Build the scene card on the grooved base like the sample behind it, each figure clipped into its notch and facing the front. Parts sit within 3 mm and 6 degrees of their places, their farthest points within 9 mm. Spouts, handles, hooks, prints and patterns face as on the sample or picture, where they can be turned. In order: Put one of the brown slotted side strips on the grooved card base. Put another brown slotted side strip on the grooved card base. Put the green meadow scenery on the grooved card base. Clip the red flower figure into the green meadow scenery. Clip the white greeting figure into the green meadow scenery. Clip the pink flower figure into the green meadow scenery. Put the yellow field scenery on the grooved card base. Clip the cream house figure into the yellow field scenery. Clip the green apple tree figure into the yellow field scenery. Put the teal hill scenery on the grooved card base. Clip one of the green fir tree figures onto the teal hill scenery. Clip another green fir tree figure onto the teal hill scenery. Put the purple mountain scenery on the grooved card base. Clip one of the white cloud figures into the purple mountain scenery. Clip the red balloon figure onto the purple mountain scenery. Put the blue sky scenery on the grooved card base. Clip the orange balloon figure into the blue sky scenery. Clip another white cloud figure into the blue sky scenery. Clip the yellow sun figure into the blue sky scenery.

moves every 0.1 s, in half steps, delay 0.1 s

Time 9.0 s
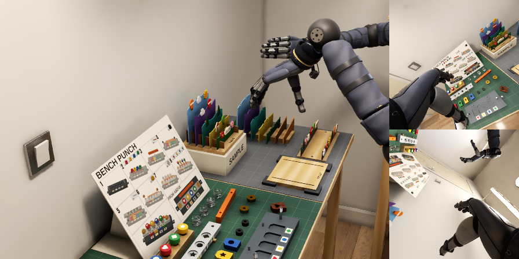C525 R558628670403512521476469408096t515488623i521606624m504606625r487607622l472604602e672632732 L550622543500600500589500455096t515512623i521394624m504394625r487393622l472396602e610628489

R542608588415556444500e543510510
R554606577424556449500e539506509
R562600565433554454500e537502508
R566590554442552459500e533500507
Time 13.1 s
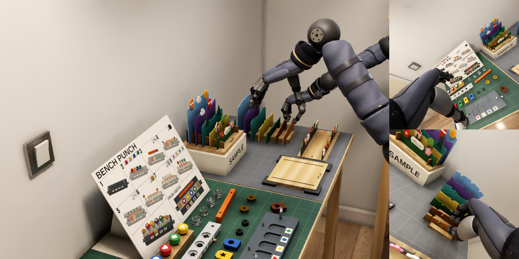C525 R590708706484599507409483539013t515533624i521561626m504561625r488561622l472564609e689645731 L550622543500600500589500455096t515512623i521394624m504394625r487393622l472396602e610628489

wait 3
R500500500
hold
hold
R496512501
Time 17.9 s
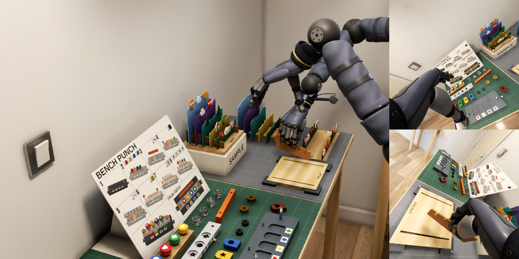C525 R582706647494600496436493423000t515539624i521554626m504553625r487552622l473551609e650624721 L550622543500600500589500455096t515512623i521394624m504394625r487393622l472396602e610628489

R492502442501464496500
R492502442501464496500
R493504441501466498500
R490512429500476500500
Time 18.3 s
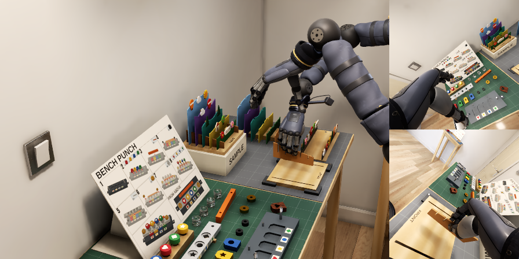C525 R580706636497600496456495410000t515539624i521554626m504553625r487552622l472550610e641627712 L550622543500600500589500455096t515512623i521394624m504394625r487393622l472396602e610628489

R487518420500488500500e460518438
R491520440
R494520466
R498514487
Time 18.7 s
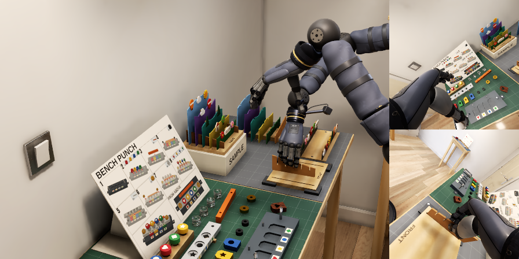C525 R578709621498600496467495406000t515539624i521554626m504553625r487552622l472550610e634632700 L550622543500600500589500455096t515512623i521394624m504394625r487393622l472396602e610628489

R501508496
Rt500511496l501500500
R500500500
hold
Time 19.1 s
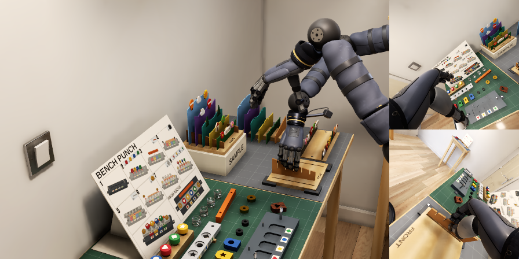C525 R578712619498600496467495406000t515539624i521554626m504553625r487552622l472550610e634633698 L550622543500600500589500455096t515512623i521394624m504394625r487393622l472396602e610628489

hold
hold
hold
hold
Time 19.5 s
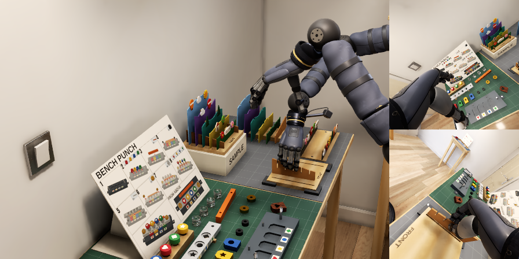C525 R578712619498600496467495406000t515539624i521554626m504553625r487552622l472551610e634633698 L550622543500600500589500455096t515512623i521394624m504394625r487393622l472396602e610628489

hold
R500506500496500501500
R502514501493502502500
R504516501
R502514501
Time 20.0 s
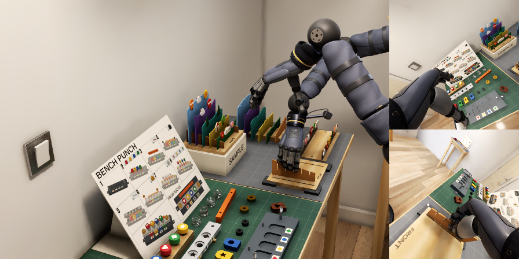C525 R578713619497600493466493406000t515539624i521554626m504553625r487552622l472551610e635636699 L550622543500600500589500455096t515512623i521394624m504394625r487393622l472396602e610628489

R500512500
R498508499
R496506499
R498506499
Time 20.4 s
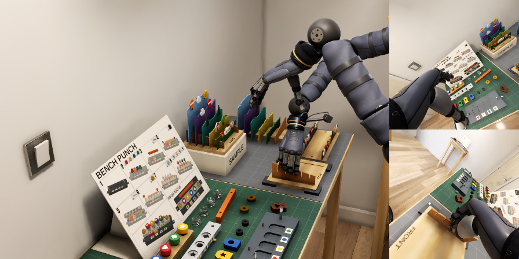C525 R578716619497600493466492406000t515539624i521554626m504553625r487552622l472551610e636638698 L550622543500600500589500455096t515512623i521394624m504394625r487393622l472396602e610628489

R500508500
R502512501
hold
R501510503500500500500
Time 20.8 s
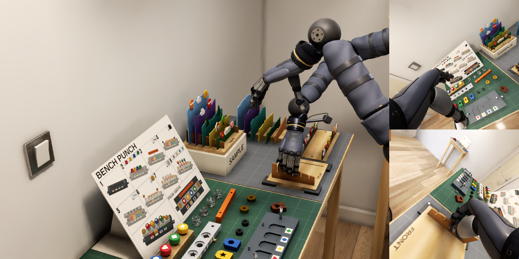C525 R578716618496600492466492406000t515539624i521554626m504553624r487552622l472551610e636639697 L550622543500600500589500455096t515512623i521394624m504394625r487393622l472396602e610628489

Rt500510497
hold
hold
R503504503
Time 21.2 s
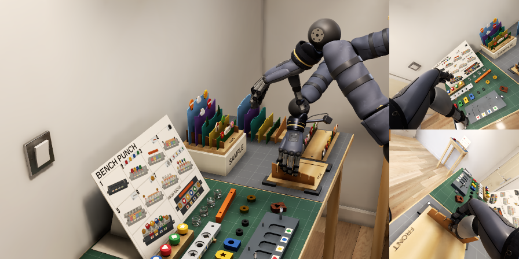C525 R578716618496600492466491406000t515539624i521554626m504553624r487552622l472551610e636639697 L550622543500600500589500455096t515512623i521394624m504394625r487393622l472396602e610628489

R503496503
R501492503
R500488500
R500490500
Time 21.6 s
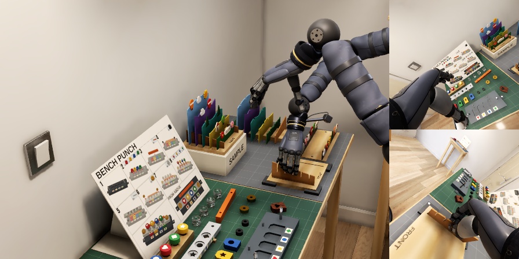C525 R578715619496600492466492406000t515539624i521554626m504553624r487552622l472551610e636638698 L550622543500600500589500455096t515512623i521394624m504394625r487393622l472396602e610628489

R500494500
hold
hold
hold
hold
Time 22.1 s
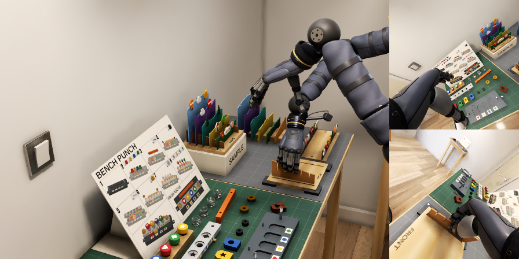C525 R578714619496600492466492406000t515539624i521554626m504553624r487552622l472551610e636637699 L550622543500600500589500455096t515512623i521394624m504394625r487393622l472396602e610628489

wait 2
R502504501499500497500
R504508501e499500497
R502508501
R498506499
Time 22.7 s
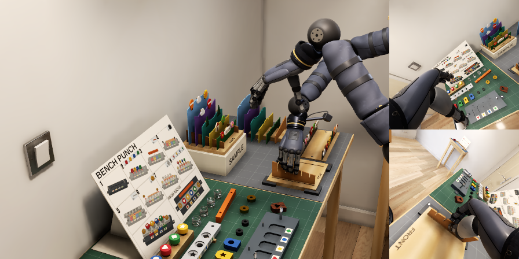C525 R578715619498600492466492406000t515539624i521554626m504553624r487552622l472551610e636637698 L550622543500600500589500455096t515512623i521394624m504394625r487393622l472396602e610628489

R499506497
R498506499
R500508500
R502508501
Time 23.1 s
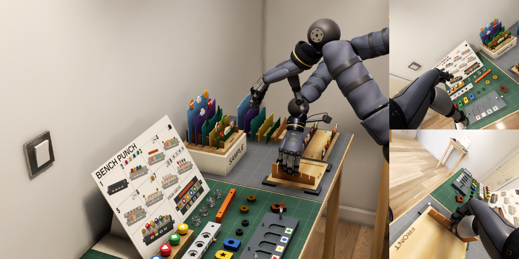C525 R578716619498600492466492406000t515539624i521554626m504553624r487552622l472551610e635638697 L550622543500600500589500455096t515512623i521394624m504394625r487393622l472396602e610628489

R502506501
hold
hold
hold
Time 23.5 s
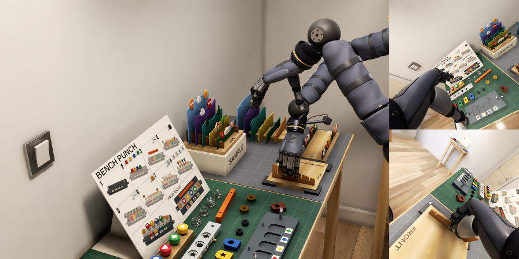C525 R578718619497600492466492406000t515539624i521554626m504553624r487552622l472551610e636639697 L550622543500600500589500455096t515512623i521394624m504394625r487393622l472396602e610628489

R499508502t501517493i500488495m500497498l499499499
R499514502t502526489i499484493m501494497r501498499
R500512500t502526488
R502508501i498484493l501499500
hold
